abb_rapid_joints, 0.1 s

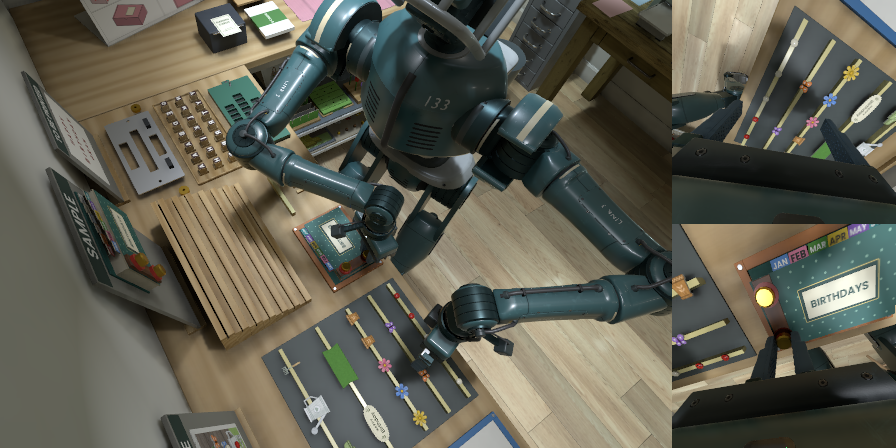R joints 71 -1 -90 105 -108 95 129, 281 93 54, 0 0 -100, -40 -92 0, 21. L joints 101 75 -107 122 89 -83 -44, 369 322 112, 0 0 -100, 100 -1 0, 110. Torso joints 368. Base. Camera 702 252 936, -42 -26 -87, -65 76 9
T_ROB_R: MoveAbsJ [70.9,-1.5,-90.2,104.9,-108.4,94.9,129.3], vmax, fine, tool0;
T_ROB_R: g_MoveTo 20.9;
T_ROB_L: MoveAbsJ [100.8,74.9,-106.9,121.6,88.9,-83.0,-44.5], vmax, fine, tool0;
T_ROB_L: g_MoveTo 110.0;
Set_torso [368.0];
Set_base [0.0,0.0,0.0];

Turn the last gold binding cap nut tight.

T_ROB_R: MoveAbsJ [70.8,-1.3,-90.0,105.0,-108.5,95.1,131.0], vmax, fine, tool0;
T_ROB_R: g_MoveTo 11.3;
T_ROB_L: MoveAbsJ [100.8,74.8,-106.9,121.6,88.9,-83.0,-44.4], vmax, fine, tool0;
